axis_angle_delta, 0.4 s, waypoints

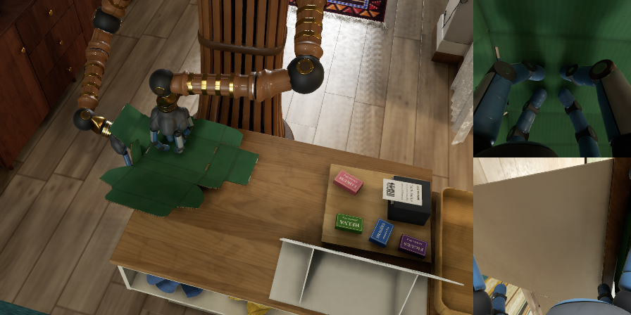R 502 -202 754, 1 92 -39, 82 21 53, 195, tips 0 -137 159, 129 -4 168, 0 137 162, -138 0 162. L 547 -118 871, -1 2 -100, -65 76 2, 37, tips 0 29 180, 27 -1 178, -1 -27 178, -28 -1 179. Base. Camera 1537 283 2119, -61 -11 -78, -19 98 1

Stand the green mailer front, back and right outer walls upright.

right position: 1.0 0.1 2.3; rotation: 0.12 0.99 0.01 10.3; thumb: 0.0 0.1 0.0; index: 1.5 0.5 -1.1; middle: -0.1 0.2 0.0; ring: 0.0 0.0 0.0
left position: 0.3 0.1 -1.2; rotation: -0.76 -0.65 -0.06 1.2; gripper: 3.6; thumb: 0.0 -0.3 -0.1; index: 0.0 0.0 0.0; middle: -0.1 -0.3 0.1; ring: -0.1 0.2 0.0
base: 0.0 0.0 0.0
